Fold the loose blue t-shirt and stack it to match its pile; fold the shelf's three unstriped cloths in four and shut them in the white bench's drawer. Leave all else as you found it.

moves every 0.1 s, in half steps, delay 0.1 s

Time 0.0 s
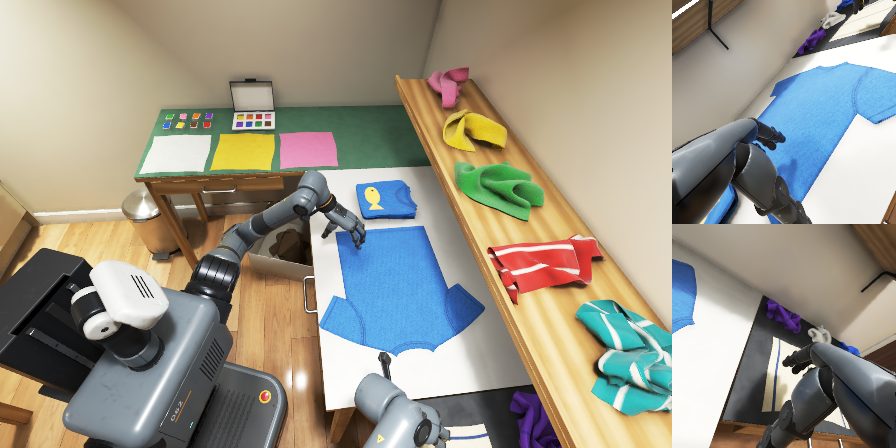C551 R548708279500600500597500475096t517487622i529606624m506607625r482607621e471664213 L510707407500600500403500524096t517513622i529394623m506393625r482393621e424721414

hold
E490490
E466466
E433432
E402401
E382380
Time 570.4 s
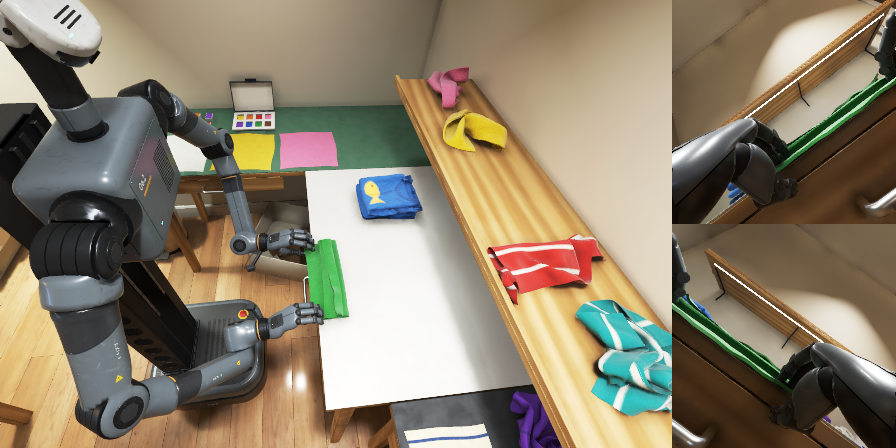C551 R490729351582553520552415512031t516524624i526571625m506571625r485570621e401670281 L482729410585553503447585499030t516475623i526428625m506428625r485431621e404669474

hold
Rt500501500r500499500 Lt501500500m500504499r500502500
R500500500500500500500t500505500i499493500m500494500r500495500 L500500500t500496500i499507499m500506500r500505500
L500498500m500505500r500505500
R498498502500502498500t500504500i499493499r500495500 L500498500500498500500t500496500i499507499m500505500r500506500
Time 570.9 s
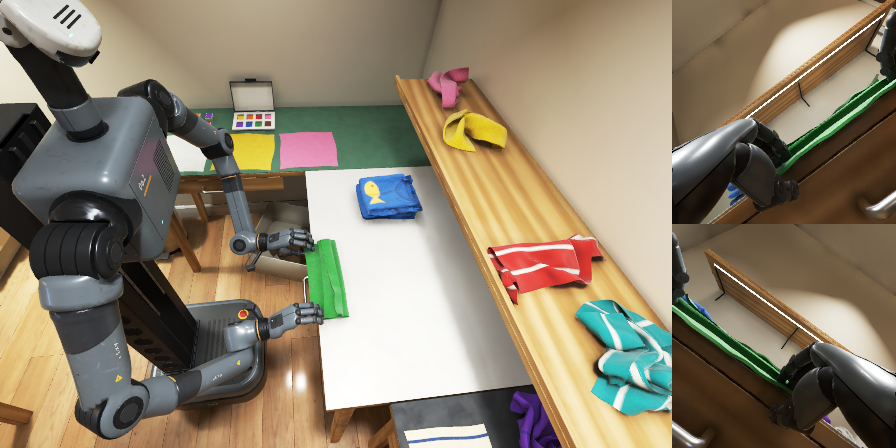C551 R490729351583553520551415512025t517527624i525569626m506569625r486566621e401670281 L482728410585553503447585499025t517473623i525432625m506432625r486434621e404669474

R498498502t500504500i500498499m500493499r500495500 L500498500500498498500t500497501i499505500m500506500r500506500
R498498500t500504500m500493499r500495500 L500496500t500497500i500505500r501506500
R498496500500500500500t500504500r500495500 L500496500t500496500i500505500m500506499r501506500
R498496500500500498500t500504500m500498499r500495500 L500496500498498498500t500495500i499506500m500507499r501506500
R500496500t500504500r500495500 L500494500t500495500i499506500m500507499r501506500
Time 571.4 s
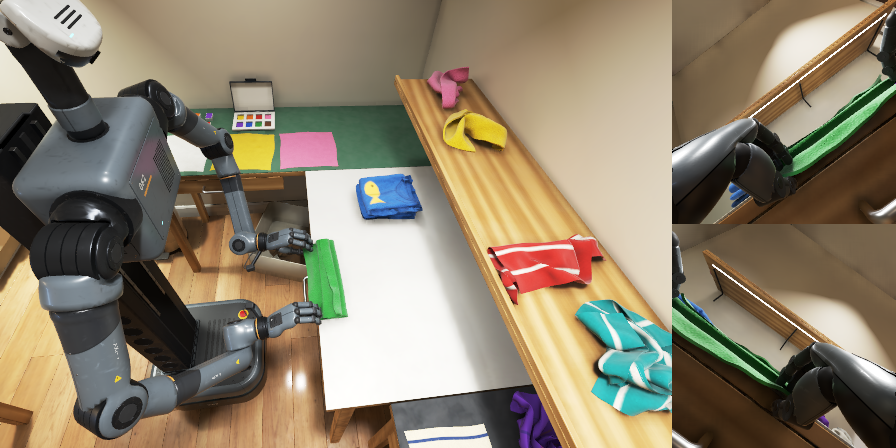C551 R489728351584551519550414512016t517533624i525567625m506564625r486559621e401670280 L481727410585552504448586498014t517468624i525439625m506438625r487443621e403669474

R500494502500502498500t500504500r500494500 L500494500500500498500t500495500i499506500m500506500r501506500
R500492502t500504500r500494500 L500494500500500498500t500495500i499506500m500506500r501506500
R500496502500500498500t500504500r501494500 Lt500495500i499506500m500506500r501506499
Rt500504500r501494500 Lt500495500i499507500m500506500
R500500500t500504500 Lt500494499i499507498m500506499
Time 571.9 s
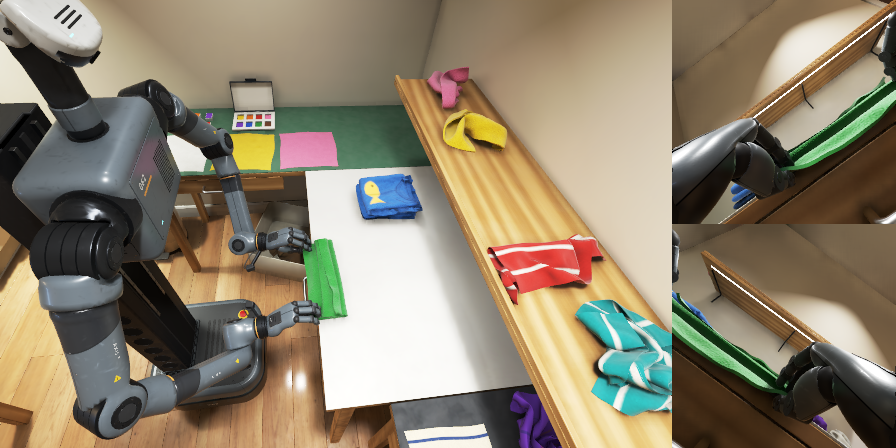C551 R489727351584550519549413511010t517538624i525567625m506564624r487550621e400670281 L481726410586551504449586498000t517463624i524446626m506446625r487451621e403669474

Rt500504500 Lt500493499m500507499r500501500
Rt500504500r500499499 Lt500494498m500503498
Rt500504500 Lt503477492i499513495m500507496
Rt500505500 Lt505463483i498521490m500511493
Rt501506497i500496499m500498499r499509499 Lt507457477i498525487m500513493
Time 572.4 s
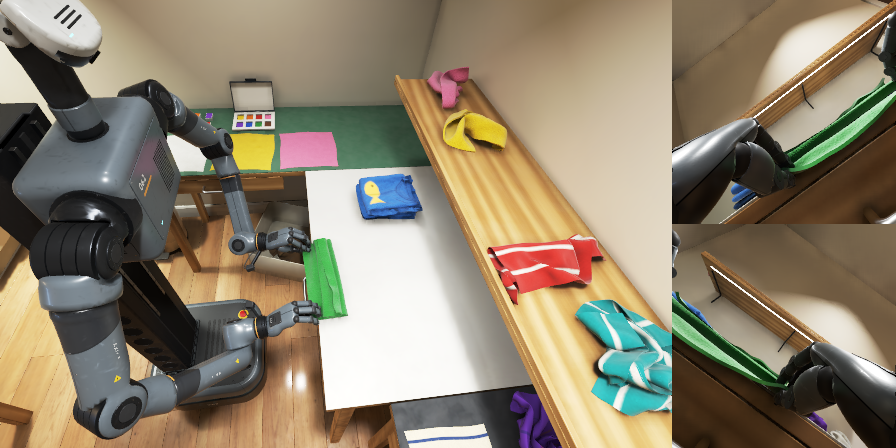C551 R489726351585550519549413511004t517544624i525567625m506564624r487550621e400670281 L481726410586551504449586497000t516463625i524450625m506449625r487452621e403669474

Rt501506497i500495499m500497499
Rr499507500 Lt507459478
Rt500505498i500496499
Rt501507498m500497500
R500498500t501508497i500496499r500499500 L500498500
R502494500500500502500t501509497i500495499m500496499 L502496500
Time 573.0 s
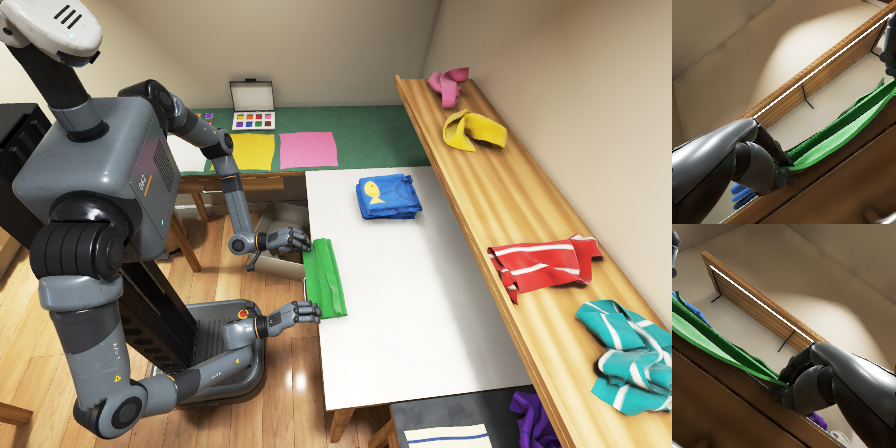C551 R489726351585550519549413511001t517546623i525563624m506563625r486558621e400670281 L481726410586551504449586498000t516461624i524450625m506449625r487452621e403669474

R502494500t501510497 L502494500
R502494500500500502500t501511496i500494499 L502492500500498502500
R502492500t501512495m500496498 L502494500
R502492500500500502500t501512495i499493498m500495498r500499500 L500494500502500502500
R502492498t502514494i499492497m500494498 L500492498
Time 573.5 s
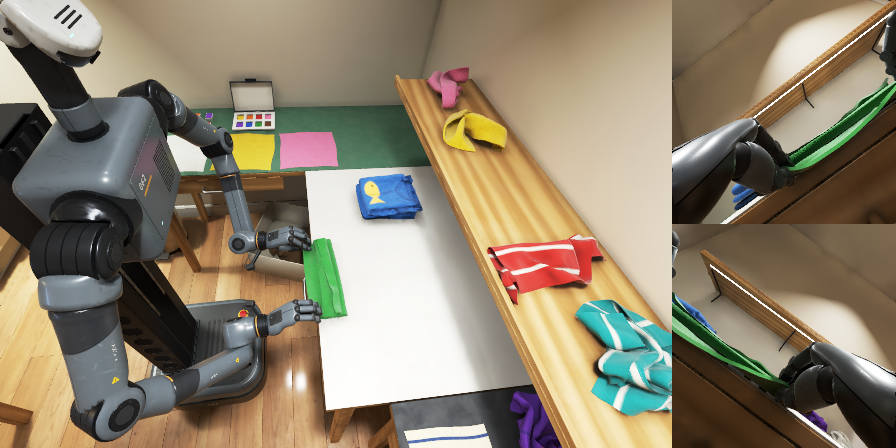C551 R490724351583552519551414511000t517547623i525563624m506563624r487557621e400669279 L481724410585552505448585498000t516461624i524450625m506449625r487452621e403668475

R502492500500500502500 L502492500500500502500
R502494500t502515493i499491497
Rt502516493 L500498500
Rt502517492i499490497m500493497
Rt502518492
Rt503519491i499489497
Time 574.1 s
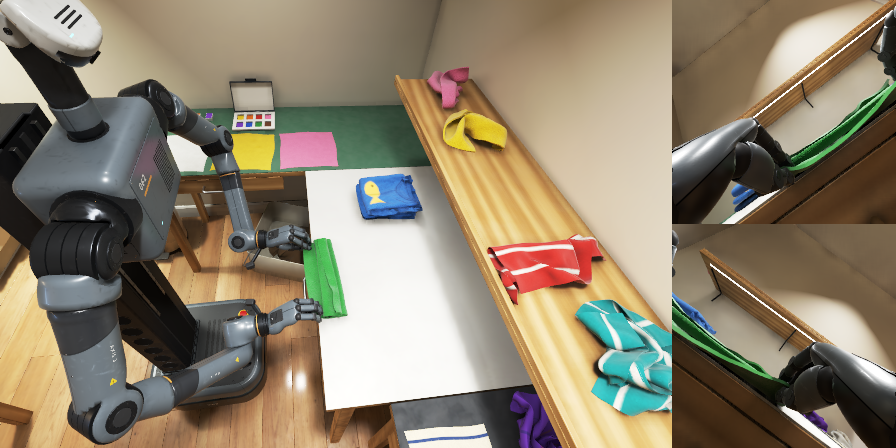C551 R490723351583553519551415512000t517547622i525563624m506562624r487556621e400668279 L482723410585553504447585497000t516461624i524450625m506449625r487452621e403668476

Rt503520490m500492497
Rt503521490i499488496
R500494500499502504500t503522489 L502494500500500502500
R500482500497502508500i499487496 L502484500501500508500
R502472500495500509500t503523488i499487495m500491497 L502472500503498510500
R502468500495500511500t504524487i499486495 L502468498502498512500
R504466501494502513500t504525487 L504466501502500514500
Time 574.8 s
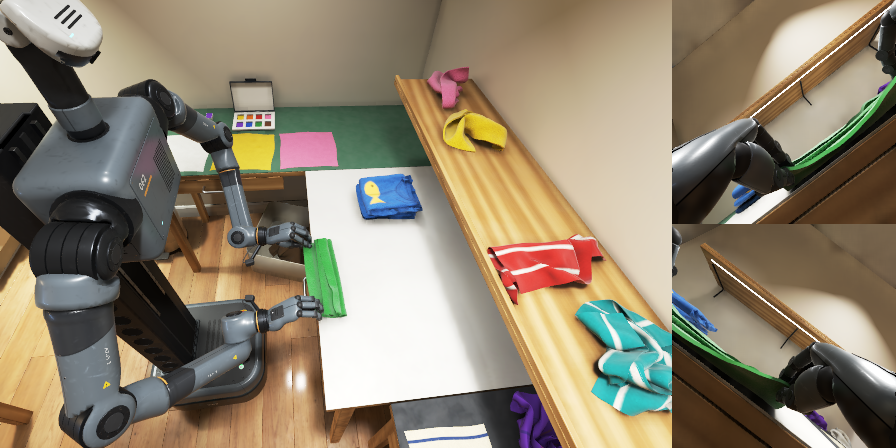C551 R490718351579559516558419514000t517547622i525563624m506563625r487556621e397666276 L482718410581559506441581498000t516461624i524450625m506449625r487452621e402665479

R504462501494502513500t504526486i499485495m500490496 L506462501502500516500e503478523
R506460501494502515500t504527485 L508460501502498516500e505478521
R506458501494504517500t504528485i499484494 L508458499502498518500
R508456501492504517500t505529484 L508456501504498519500
R508454501492502517500i499483494m500489496 L510456501504498519500
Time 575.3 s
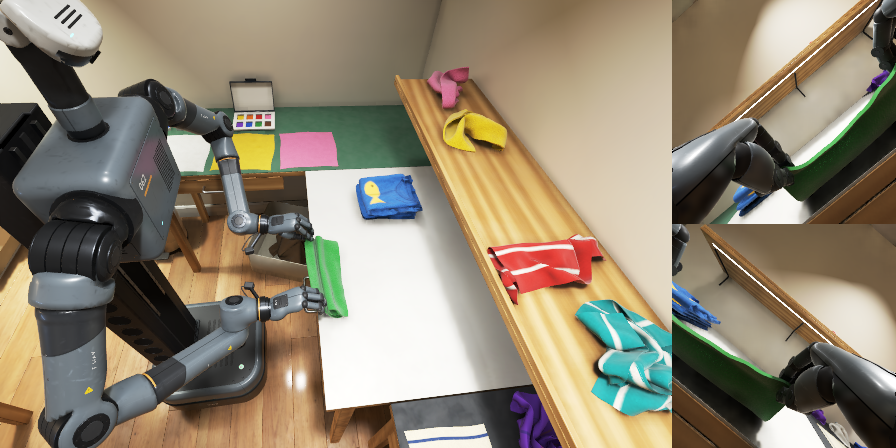C551 R492708352569572510570430517000t517548622i525563624m506562624r487556621e391664274 L484707410569572508428570499000t516461624i524450625m506450625r487452621e403659485

R510452501495502520500t505530482 L512456502501498520500
R514454502497500520500t505531482i499482493 L516454502497498522500
R516456500495500522500t505532481m500489495 L518456502497500522500e516476514
R518456500495500524500i498481492m500488495 L518458500497500522500e523474513
R520456503497500524500 L520456503497500524500
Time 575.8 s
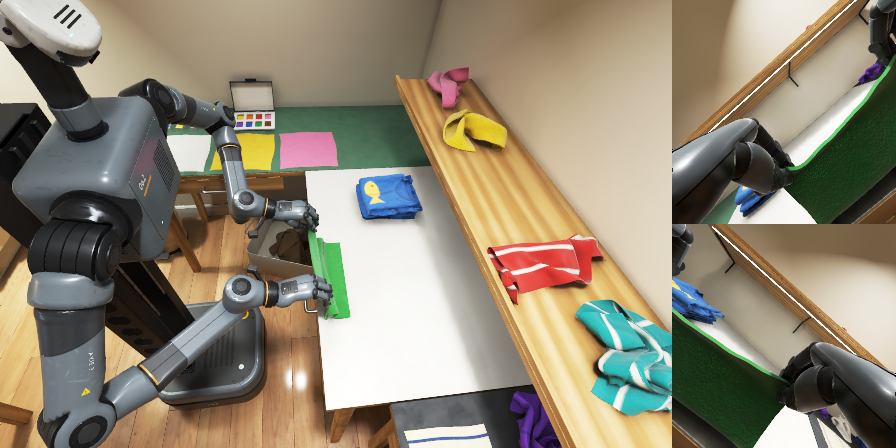C551 R495695352553584507582447520000t517548622i525562624m506562624r487556621e395663272 L487695411553584507416553497000t516461624i524450625m506450625r487452621e406653489

R520456503497500524500 L520454503499500524500
R520454503497502524500t506532481 L520454505499498524500
R518456502497502524500 L518456502497498524500
R514456502497500524500 L514456502497500522500
R510454501497500524500e563476496 L510454501497500522500
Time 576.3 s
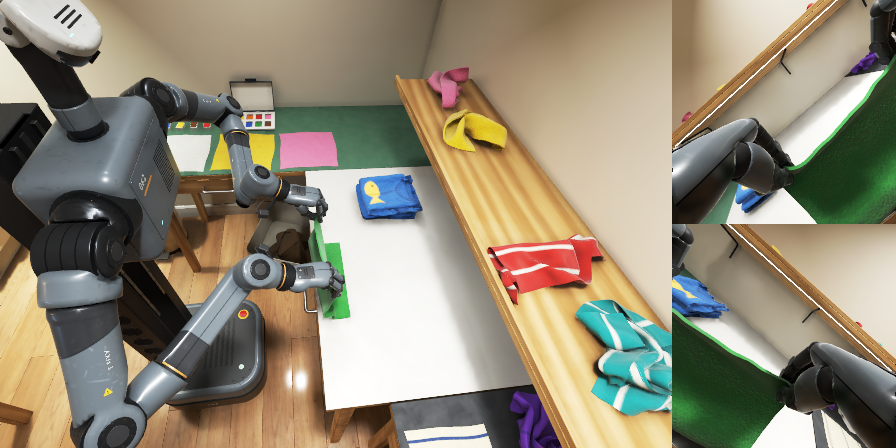C551 R499684353533594504592467520000t517548622i525562624m506562624r487556621e411659271 L492683411533594504406533496000t516461624i524450625m506450625r487452621e413647490

R506452503497500522500 L506452501497500520500
R504452501498500518500 L504452501500500518500e530470502
R502452500498500514500 L502452500500500516500
R500452500498500514500 L502452500498500514500
R500454500498500514500 L500454500498500512500
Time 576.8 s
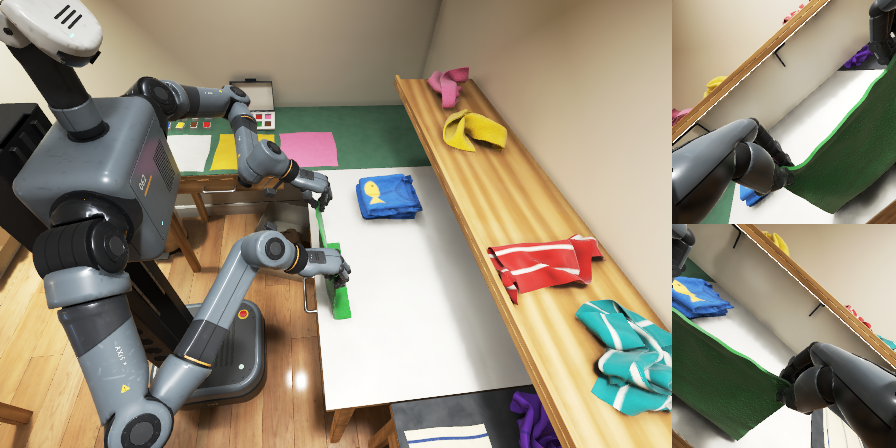C551 R500671353517599502596483521000t516548622i525562624m506562624r487556621e424654271 L492671411517599502402517496000t516461624i524450625m506450625r487452621e420640491

R500456500498500512500 L500456500498500512500
R500458500498500512500 L500458500498500512500
R498460500498500512500 L500460500498500512500
R498462500499500510500 L498464500501500510500
R500464500499500510500 L498464500501500510500
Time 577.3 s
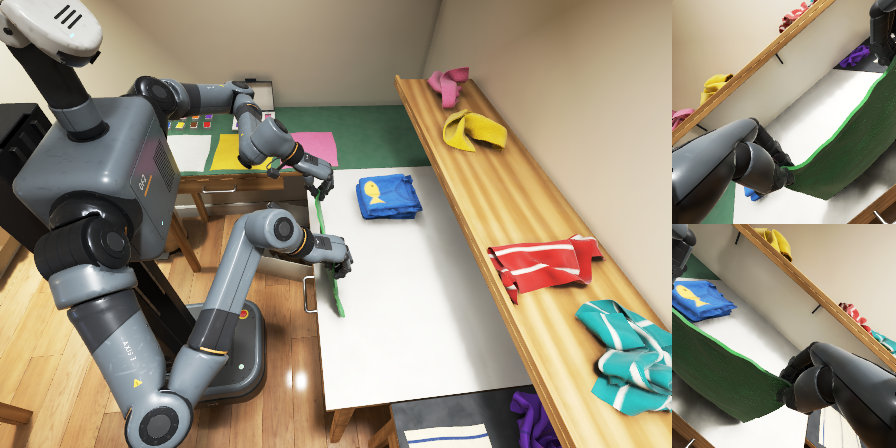C551 R499660353506600501598494521000t516548622i525562624m506562624r487556621e433651274 L492659411506600501400506496000t516461624i524450625m506450625r487452621e425636490

R500468500499500510500 L498468500499500510500e517480496
R498472500499500508500 L500472500499498508500
R498478500 L500478502
R498490500500500502500 L498490500500500502500
L498498500
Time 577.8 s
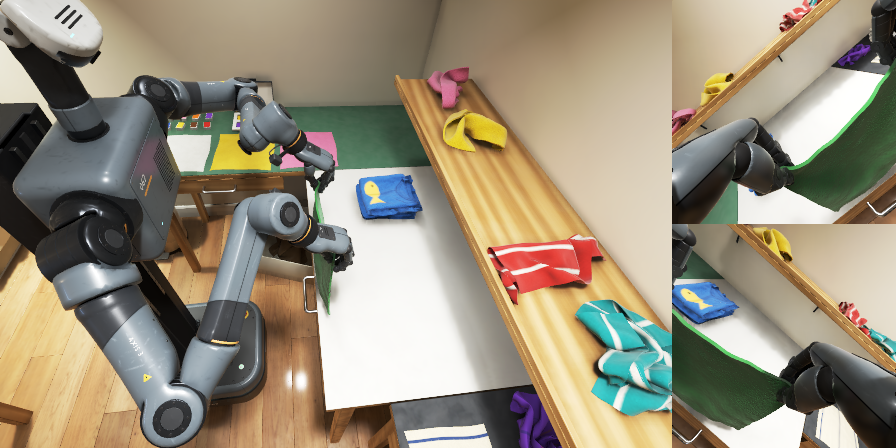C551 R499653353500600500598500521000t516548622i525562624m506562624r487556621e438649276 L491653411500600500400500495000t516461624i524450625m506450625r487452621e428632489

R500500500
hold
hold
hold
hold
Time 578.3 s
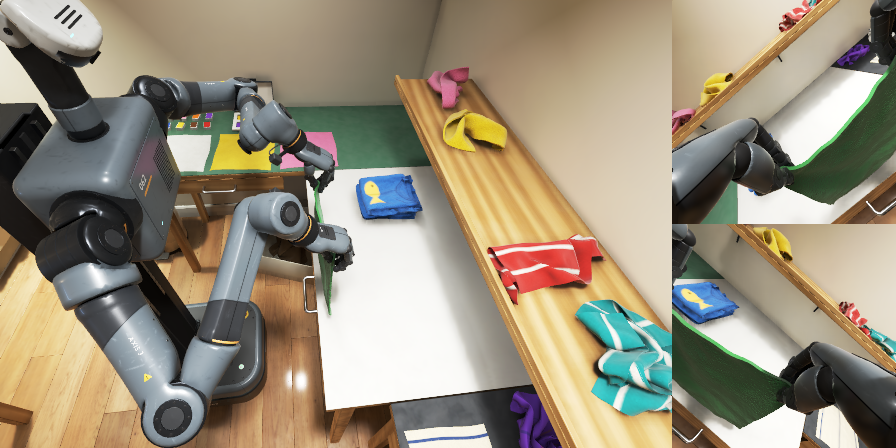C551 R499653353500600500598500521000t516548622i525562624m506562624r487556621e438649276 L491653411500600500400500495000t516461624i524450625m506450625r487452621e428632489

hold
hold
hold
hold
hold
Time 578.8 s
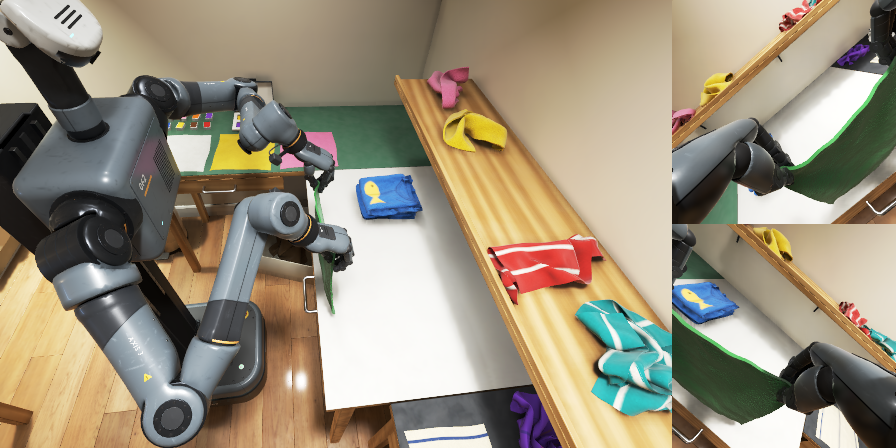C551 R499653353500600500598500521000t516548622i525562624m506562624r487556621e438649276 L491653411500600500400500495000t516461624i524450625m506450625r487452621e428632489

hold
hold
hold
hold
hold
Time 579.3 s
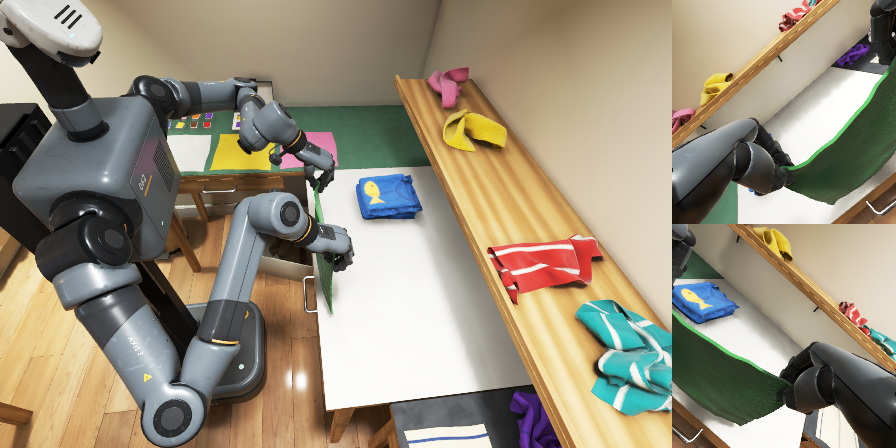C551 R499653353500600500598500521000t516548622i525562624m506562624r487556621e438649276 L491653411500600500400500495000t516461624i524450625m506450625r487452621e428632489

hold
hold
hold
hold
hold
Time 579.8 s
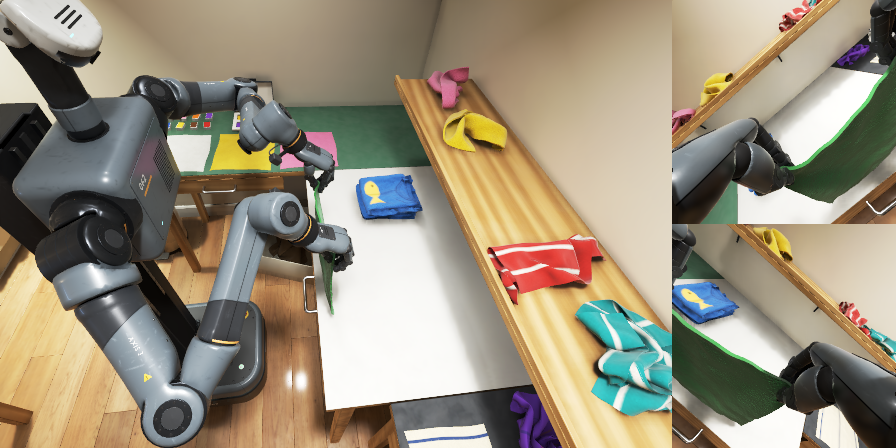C551 R499653353500600500598500521000t516548622i525562624m506562624r487556621e438649276 L491653411500600500400500495000t516461624i524450625m506450625r487452621e428632489

hold
hold
hold
hold
hold
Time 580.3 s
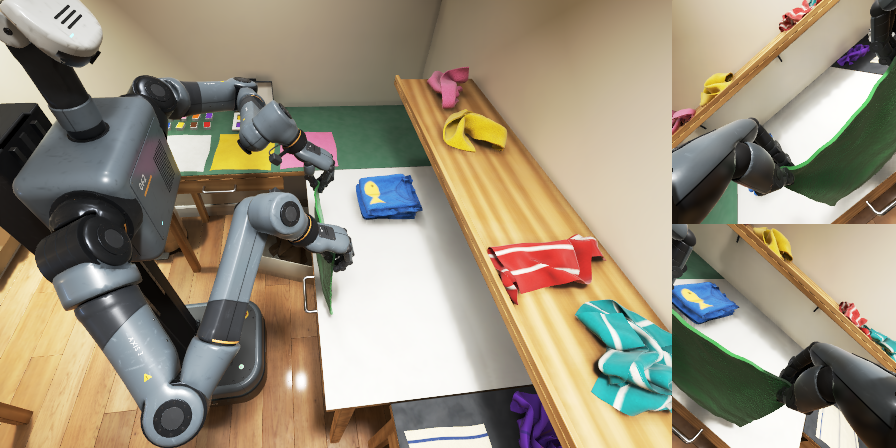C551 R499653353500600500598500521000t516548622i525562624m506562624r487556621e438649276 L491653411500600500400500495000t516461624i524450625m506450625r487452621e428632489

hold
hold
hold
R508506501500500502500 L508506501500500502500
R516514502 L518514502
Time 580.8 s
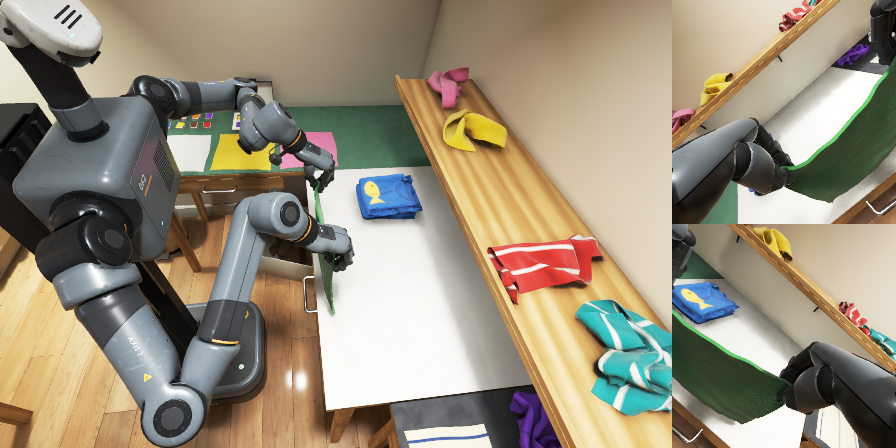C551 R499654353499600500598501521000t516548622i525562624m506562624r487556621e439649276 L492654411500600500400500495000t516461624i524450625m506450625r487452621e428633489

R524518503500498502500 L524518503500500502500
R526518501499498504500 L524520505500500502500
R528520502 L526522505499500504500
R528522504500500502500 L528524506
R532524502500500502500 L532524504500500502500
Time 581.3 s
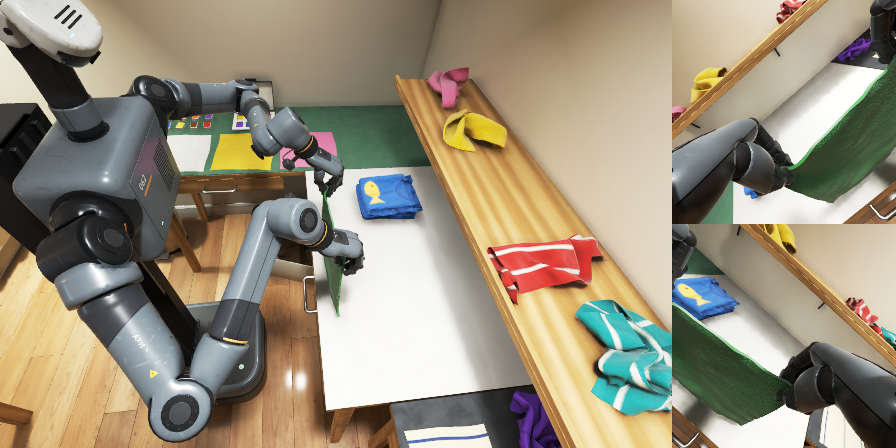C551 R506659353497600499597504522000t516548622i525562624m506562624r487556621e441649278 L499659412497600500400497495000t516461624i524450625m506450625r487452621e429634487

R534526502500500502500 L534524504499500504500
R536526503499500504500 L536524505
R538524505 L537526507500500502500
R540526505500500502500 L539526507500500502500
R542526505500500502500 L542524505500500502500
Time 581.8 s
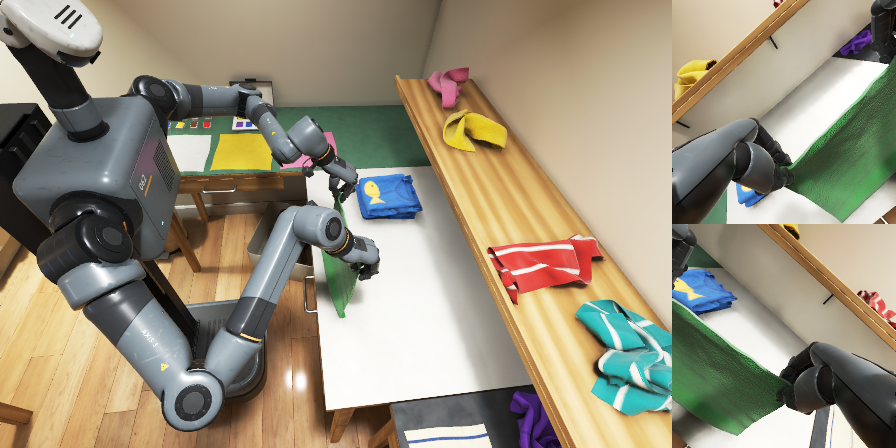C551 R517667355493600499597507522000t516548622i525562624m506562624r487556621e444650282 L509667414494600499400494495000t516461624i524450625m506450625r487452621e432636484

R542524505500500502500 L544524506500500502500
R544524504500500502500 L544526506500500502500
R546526504500500502500 L546526506500500502500e516496484
R546526506500500502500 L546524506500500502500
R544526506500500502500 L545526508500500502500
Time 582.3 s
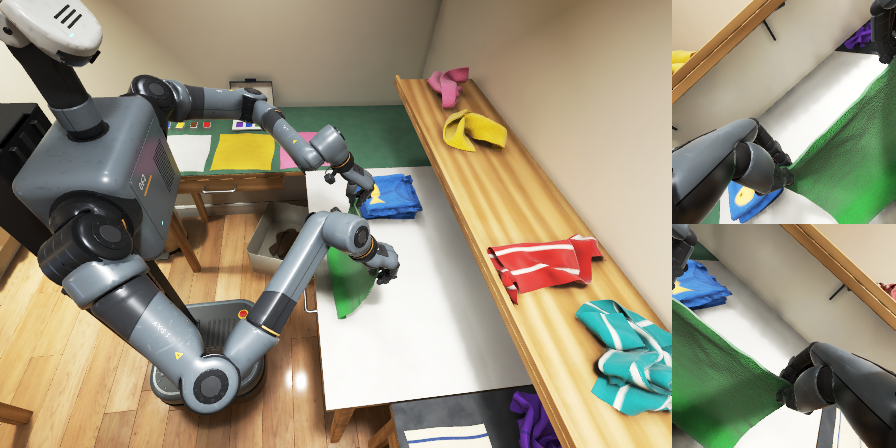C551 R529674356490600498597510522000t516548622i525562624m506562624r487556621e450649289 L521674415491600499401491496000t516461624i524450625m506450625r487452621e436636479

R544526506 L543528508500500502500
R542528505500500502500 L542528505
R542530503 L542528505500500500500
R540530505 L540528505500500500500
R538530505 L538530505
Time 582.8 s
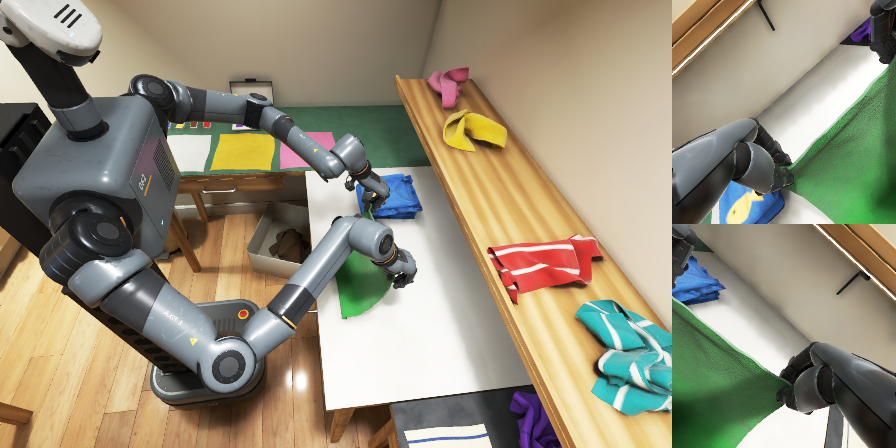C551 R541682358488599498597512522000t516548622i525562624m506562624r487556621e455649296 L533682417489599499401489496000t516461624i524450625m506450625r487452621e441637472

R536530505 L535532507
R532532502 L533530506
R532530504 L532530504
R530528502 L532528504
R528528504 L530528504
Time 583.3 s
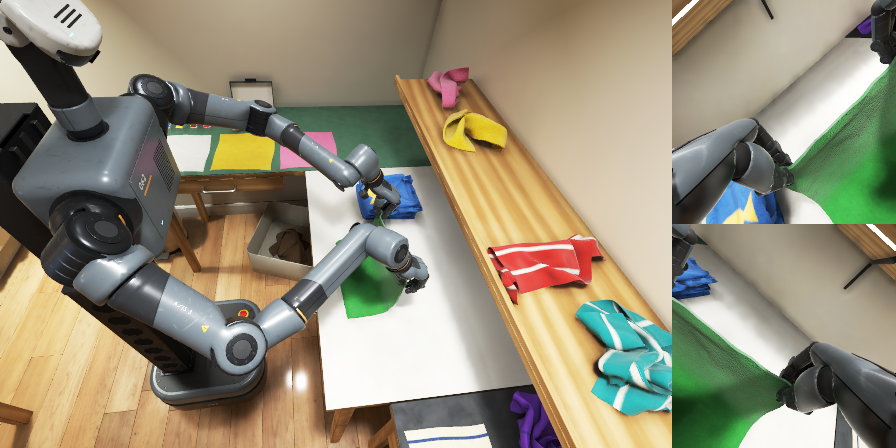C551 R550690359489599498597512522000t516548622i525562624m506562624r487556621e458649303 L542690418489599499401489496000t516461624i524450625m506450625r487452621e445638465

R526528503 L526526503
R524526503 L524524505
R522522501 L522522503
R518520502 L518520502
R514518502 L514518504
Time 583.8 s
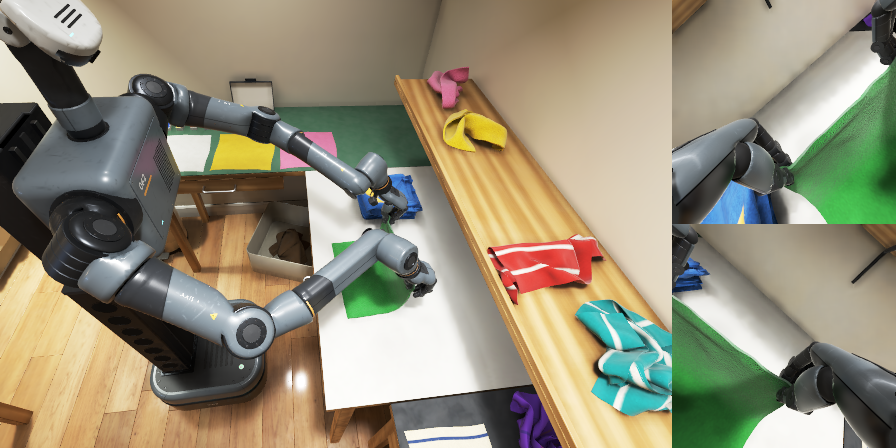C551 R557697360489599498597511522000t516548622i525562624m506562624r487556621e461648309 L549697419489599499401489496000t516461624i524450625m506450625r487452621e448639458

R508510501 L508510501
hold
L500500500
hold
hold
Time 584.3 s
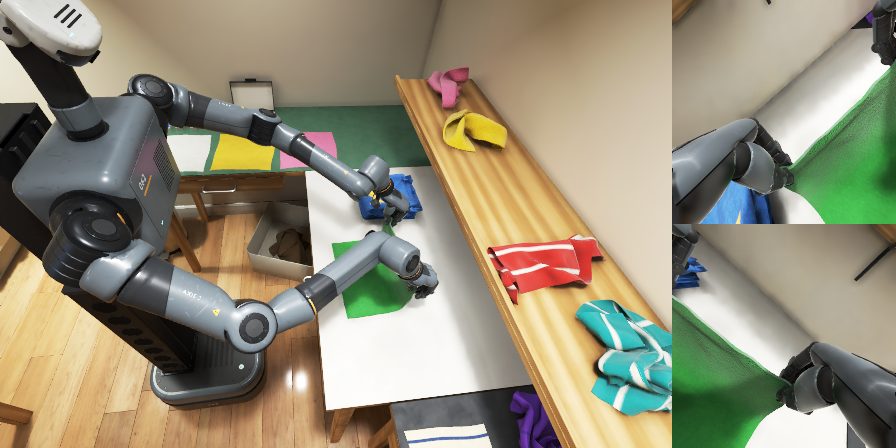C551 R558699360489599498597511522000t516548622i525562624m506562624r487556621e461648310 L550699419489599499401489496000t516461624i524450625m506450625r487452621e448639457

hold
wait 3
Re505490491
Re510478483
R500498500e512470481
R500498500e512468481
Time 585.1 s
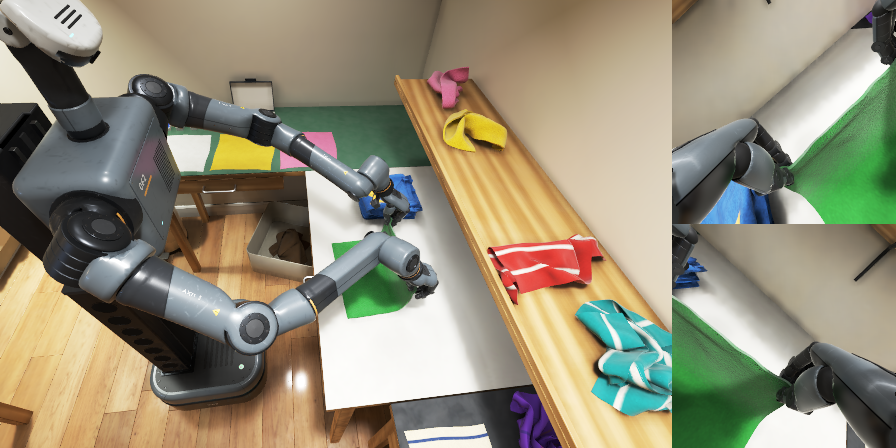C551 R558699360489599498597511522000t516548622i525562624m506562624r487556621e463644307 L550699419489599499401489496000t516461624i524450625m506450625r487452621e448639457

Re510470481 L498500502
R494498499502500496500 L490496501500500498500e494500517
R486496498503498494500 L482494498501498494500e486502528
R478498497501498492500 L476492497501498492500
R474498497501498490500 L470492496501498490500
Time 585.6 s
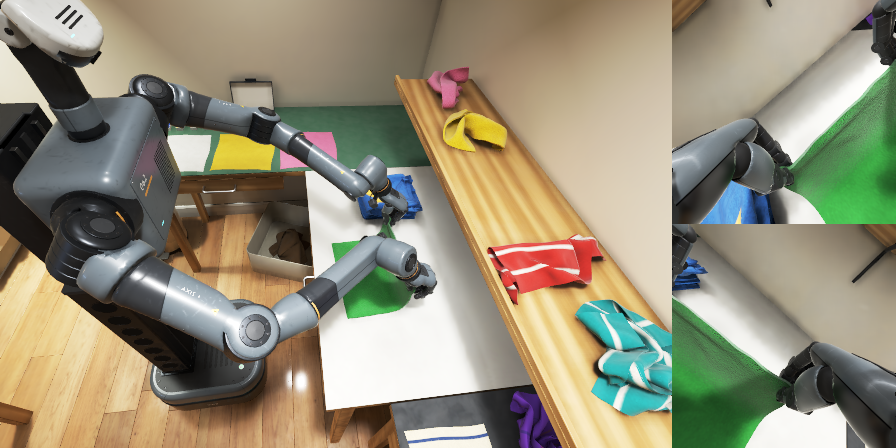C551 R556698360492600499597508523000t516548622i525562624m506562624r487556621e462641301 L548698419492600499400492495000t516461624i524450625m506450625r487452621e446640462

R474500497504498488500 L468492496499498490500
R474500497504496488500e477506461 L468492496499498490500
R472500496504496486500 L468494498502498488500
R472500494504496486500 L466496496502498488500
R472500494504498486500 L464498495502498488500
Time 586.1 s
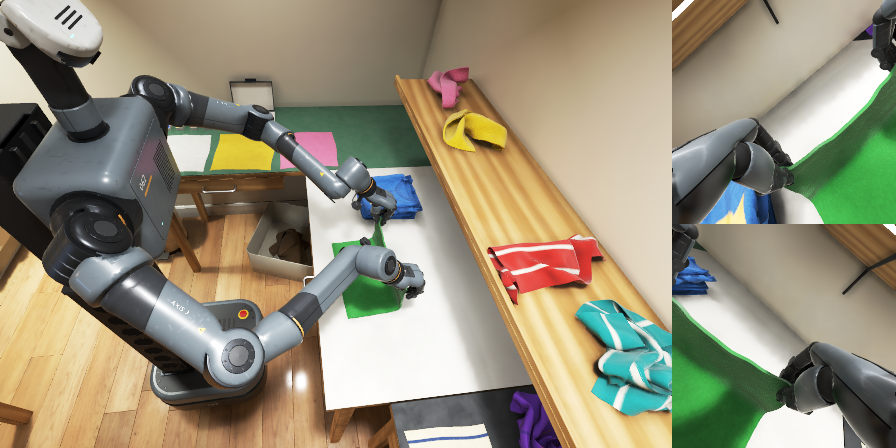C551 R549698359505600502597495526000t516548622i525562624m506562624r487556621e455644290 L539696418504600500400504493000t516461624i524450625m506450625r487452621e438645471

R470500496504498484500 L464500495502498486500
R470502496504500484500 L464502495502500484500
R470504494504500484500 L464504495500500482500
R470506496504500482500 L466508496500500482500
R470508496504500482500 L466510496502500482500e467516518
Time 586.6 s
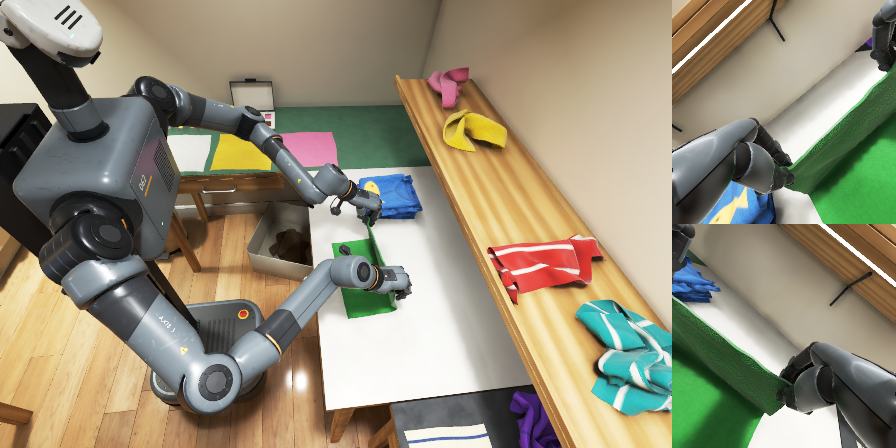C551 R541699358519598506594480526000t516548622i525562624m506563625r487556621e445650283 L530696417519598501402519491000t516461624i524450625m506450625r487452621e429650476

R472508494504500482500 L466510496502500482500
R472510494504500482500 L466512496500500482500
R470514494504500482500 L466514496500502482500
R472514496504500482500 L468516496501502480500
R474516497506500483500 L468518496501500480500
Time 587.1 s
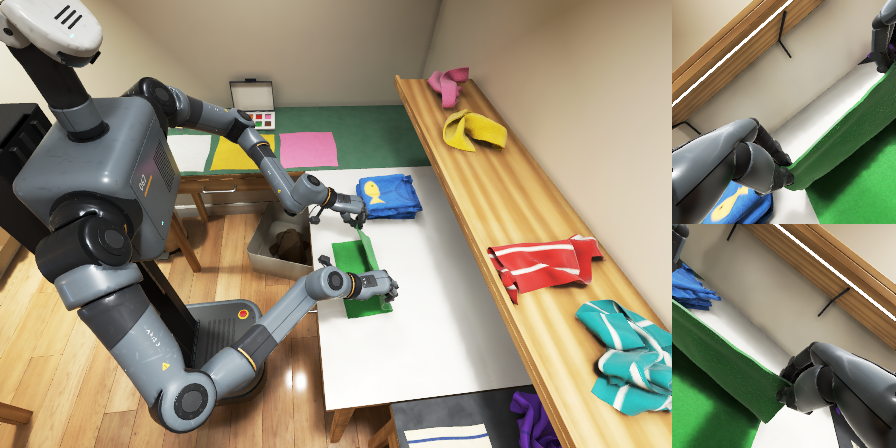C551 R534701357536593510589463525000t516549622i525562624m506563625r487556621e433658280 L522699415536593502407536493000t516461624i524450625m506450625r487452621e419656479

R474518495506500483500e449532502 L468522496503500480500
R475522493504500482500e447532507 L470524496502500482500
R476522495504500482500e446536515 L472526496500500482500
R478524495504500482500e445538521 L474528497500500482500
R480524497504500482500e444538527 L476528497500500484500
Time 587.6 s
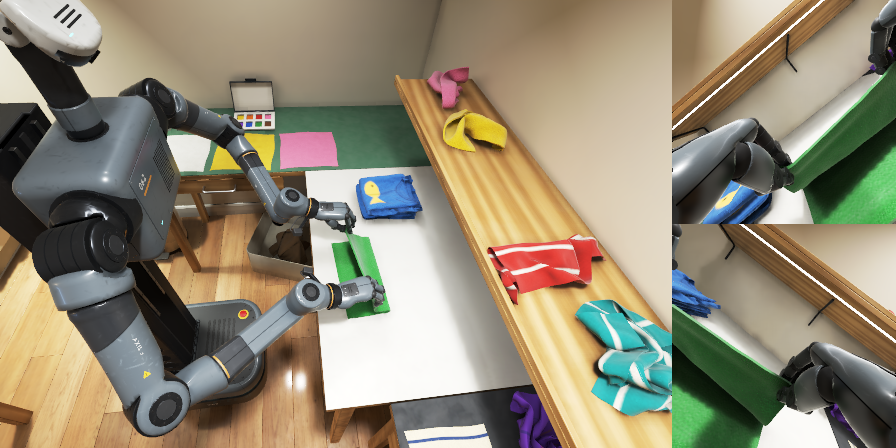C551 R528706356550585514582448523000t516549622i525562624m506563625r487556621e418667282 L514705414553585504415553493000t515460624i524450625m506450625r487452621e410662479

R480526495504500484500 L478528497502500484500
R482526496504500486500 L480528497502500486500
R484526496504500486500e460524527 L482528498500500488500
R484528496504502488500e474514515 L486528498500500488500e495508495
R488528496503500490500e487506504 L488528498502500488500e499506494
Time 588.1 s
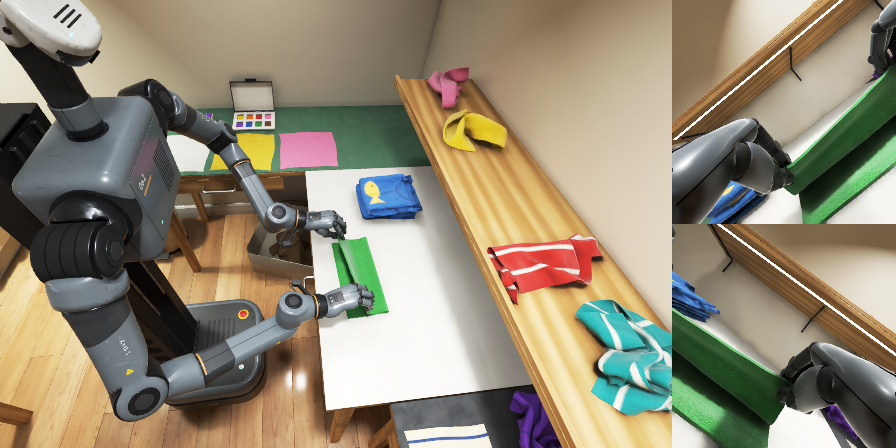C551 R523713355562577517574436521000t516549622i525562624m506563625r487556621e406675290 L509712413564577505423564493000t515460624i524450625m506450625r487452621e406666477

R490526497503500490500e499498496 L490528499501500490500
R490522499503500490500e507492489 L490526501501500492500
R492518499501500490500e514490486 L492522501501500492500
R496512499501498494500e511492489 L496512499
Re505496495 L498504500
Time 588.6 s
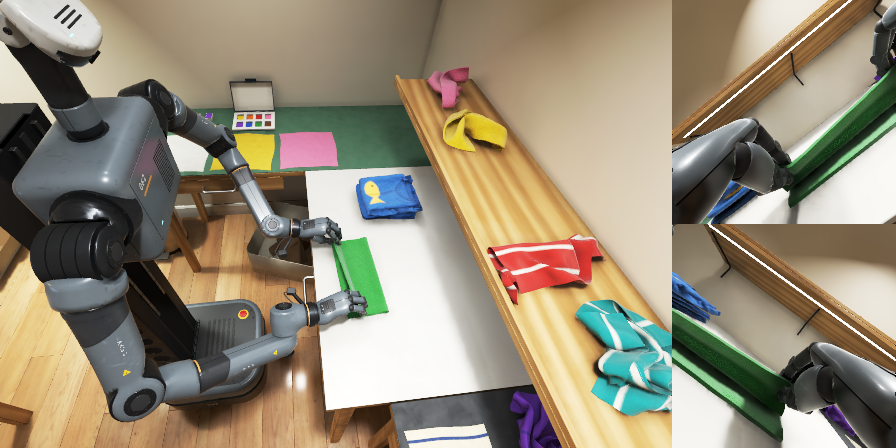C551 R520719355568571519568429519000t516549622i525562624m506563625r487556621e407674288 L507719413570571506429570494000t515460624i524450625m506449625r487452621e406667475

hold
hold
R504492501t506530482 L502498502
R510486501t504518490i499488496m500494497r500505500 L502494500t505473486i499514493m500504496r499493501
R510484501t501491500i500504500m500506499r499513501 L502494500t502501498i501492500m500488500r498482502
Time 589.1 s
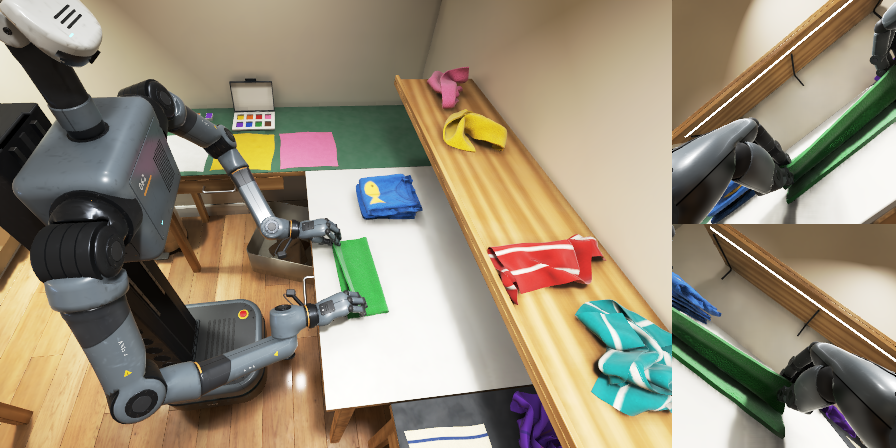C551 R521718355568571519568429519000t516549622i525562624m506563625r487556621e407674288 L507718413570571506429570494000t515460624i524449625m506449625r487452621e406667475

R506486499t501472502i501516501m500515500r498517501 L500494502t501524500i502475500m500477500r498474501
R500490498t501465502i502518501m500517501r498519500 L498494502t501529500i503473500m500472500r498474499
R494492499t500469501i501515500m500513500 L494494499t501527500i502476499
R486494498t500485500i501505500m500505500 L486494498t500511499i501490499m500490499
R480494495t500496500 L480496497t500502500m500498500
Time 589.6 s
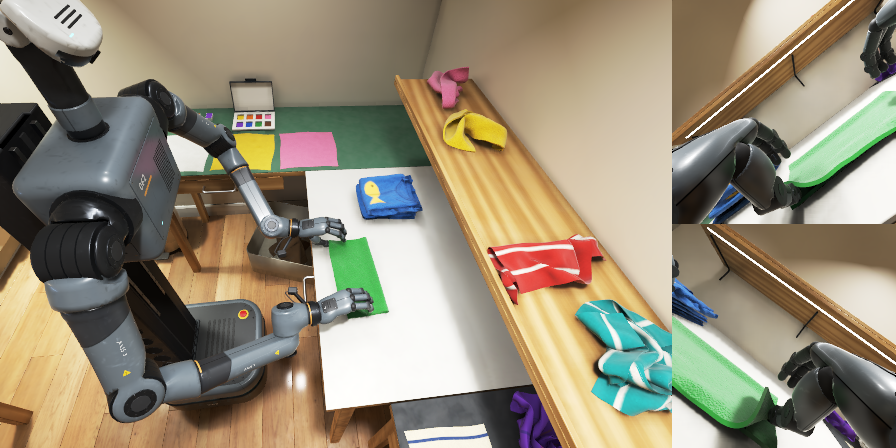C551 R521715354568571519568429519048t517515624i527580624m506580625r485579621e405674288 L506717413570571506429570494049t517487623i527421625m506420624r485421621e405667476

R479494493r500501500 L478496499
R478496495t500501500 L476496499
R482494496 L480494497
R486494496500502502500 L486492498
R494490499497502508500 L494490499499500506500
